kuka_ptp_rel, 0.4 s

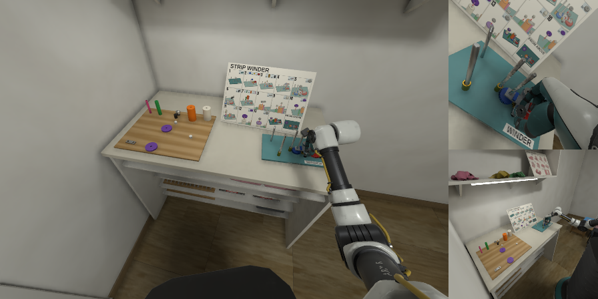R joints 28 32 88 23 -77 13, 560 -451 48, 0 1 -100, 97 -25 -1, 11, tips 14 28 124, 16 64 125, 6 44 73, -10 40 65, -21 39 59. Torso joints 317. Base. Head -8 43. Camera 101 -17 598, 68 -10 -72, -14 -99 0

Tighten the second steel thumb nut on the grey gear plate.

PTP_REL {A1 8.39, A2 -12.74, A3 -11.97, A4 -34.67, A5 -12.33, A6 38.38}
GRIP(0.0)
SET_thumb({thumb_x 0.1, thumb_y 4.3, thumb_z -1.3})
SET_index({index_x 0.7, index_y -5.0, index_z -1.9})
SET_middle({middle_x 0.1, middle_y 0.1, middle_z -2.3})
SET_ring({ring_x 0.0, ring_y 0.0, ring_z -2.4})
SET_little({little_x 1.0, little_y 1.0, little_z -2.7})
